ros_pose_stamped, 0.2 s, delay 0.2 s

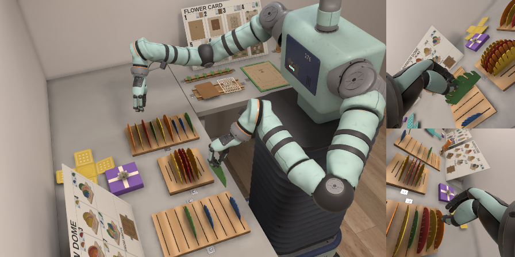R 583 -217 172, 0 -1 -100, 54 84 -1, 16, tips 12 25 105, 17 54 105, 4 54 105. L 434 142 177, 10 1 -99, -99 0 -10, 0, tips 13 -34 104, 17 -45 105, 4 -44 105. Base. Camera 721 828 972, -22 -72 -66, -94 33 -4
right_pose: {position: {x: 0.5833, y: -0.2169, z: 0.1724}, orientation: {x: 0.280, y: 0.960, z: -0.005, w: 0.000}}
right_gripper: {position: 0.0161}
right_thumb: {thumb_x: 0.0125, thumb_y: 0.0251, thumb_z: 0.1048}
right_index: {index_x: 0.0173, index_y: 0.0539, index_z: 0.1051}
right_middle: {middle_x: 0.0037, middle_y: 0.0537, middle_z: 0.1048}
left_pose: {position: {x: 0.4339, y: 0.1420, z: 0.1774}, orientation: {x: -0.707, y: 0.705, z: -0.034, w: 0.038}}
left_gripper: {position: 0.0000}
left_thumb: {thumb_x: 0.0129, thumb_y: -0.0340, thumb_z: 0.1039}
left_index: {index_x: 0.0172, index_y: -0.0451, index_z: 0.1051}
left_middle: {middle_x: 0.0037, middle_y: -0.0438, middle_z: 0.1053}
base: {forward: 0.0000, left: 0.0000, turn_left: 0.000}

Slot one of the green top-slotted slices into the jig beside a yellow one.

right_pose: {position: {x: 0.5835, y: -0.2179, z: 0.1723}, orientation: {x: 0.280, y: 0.960, z: -0.004, w: 0.000}}
right_gripper: {position: 0.0166}
right_thumb: {thumb_x: 0.0124, thumb_y: 0.0248, thumb_z: 0.1048}
right_index: {index_x: 0.0173, index_y: 0.0538, index_z: 0.1051}
right_middle: {middle_x: 0.0037, middle_y: 0.0531, middle_z: 0.1048}
left_pose: {position: {x: 0.4375, y: 0.0247, z: 0.1732}, orientation: {x: -0.706, y: 0.703, z: -0.053, w: 0.057}}
left_gripper: {position: 0.0003}
left_thumb: {thumb_x: 0.0135, thumb_y: -0.0412, thumb_z: 0.1017}
left_index: {index_x: 0.0169, index_y: -0.0407, index_z: 0.1035}
left_middle: {middle_x: 0.0041, middle_y: -0.0418, middle_z: 0.1040}
base: {forward: 0.0002, left: -0.0001, turn_left: 0.000}
